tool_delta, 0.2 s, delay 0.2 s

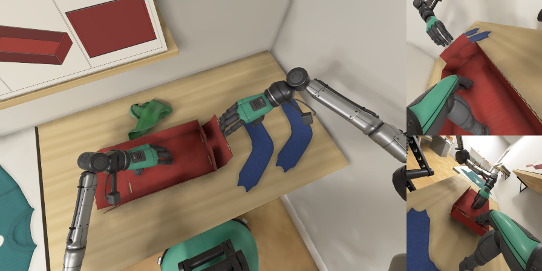R 123 573 260, -19 98 -7, -92 -20 -34, 96, tips 15 -11 123, 21 104 125, 4 106 125, -13 106 122, -28 104 103. L -172 661 151, 2 100 3, -93 3 -38, 96, tips 15 11 122, 21 -106 124, 4 -106 125, -13 -107 122, -28 -103 103. Base. Camera 676, 0 93 38, 100 0 0

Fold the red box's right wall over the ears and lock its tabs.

R499503508495500500468t500521502i500482501m500481500r500482500l500491504 L502503518496502501491t498497500m500509503l500499499
